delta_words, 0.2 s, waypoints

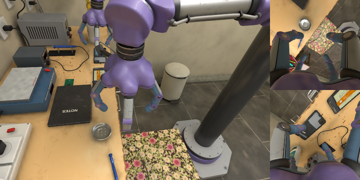R -181 422 812, -10 99 -3, -98 -10 -19, 90, tips 0 -55 178, 146 0 157, 0 55 179, -146 0 157. L 3 361 307, 0 100 0, -4 0 100, 109, tips 0 65 179, 64 0 179, 0 -64 179, -64 0 179. Camera 1264, 5 68 73, 100 -8 0

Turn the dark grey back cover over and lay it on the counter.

R right 4 down 8 away 16 tipaway 1 cw 1 tipright 5 open 1t500500500i499500501m500500500r501500501 L right 0 tipaway 0 open 1t500500500i500500500m500500500r500500500
